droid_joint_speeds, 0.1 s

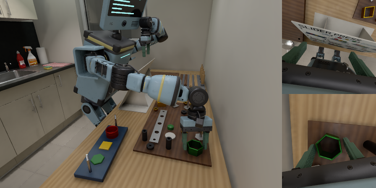R joints 112 41 -102 47 -94 77 -101, 641 -498 37, 6 -20 -98, -95 -31 0, 71. L joints 134 25 -67 123 123 -104 106, 289 76 312, 0 0 -100, 0 -100 0, 110. Torso joints 434. Base. Camera 583 -1018 478, -28 88 -39, 96 29 -3

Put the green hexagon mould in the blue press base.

[-0.01, 0.00, 0.00, -0.01, 0.00, -0.01, -0.01, 0.54, 0.00, 0.00, 0.00, 0.00, 0.00, 0.00, 0.00, 0.00, 0.000, 0.000, 0.000, 0.00]
